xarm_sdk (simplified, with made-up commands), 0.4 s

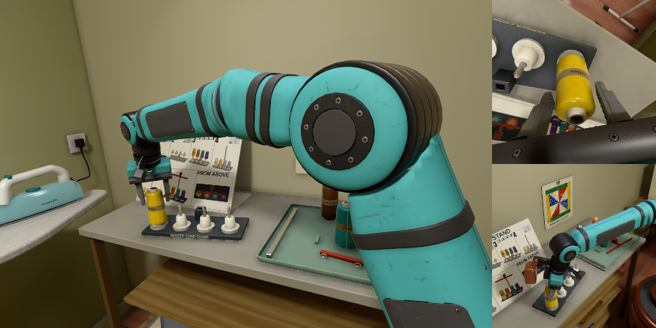R 646 613 103, 24 10 -97, -36 93 0, 58. Camera -54 282 379, 96 8 -25, 7 -100 -6
arm.set_servo_cartesian([645.6, 613.0, 102.8, 179.7, 15.2, -158.8])
arm.set_gripper_position(447)

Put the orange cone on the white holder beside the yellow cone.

arm.set_servo_cartesian([644.1, 574.7, 162.1, 179.7, 15.2, -159.0])
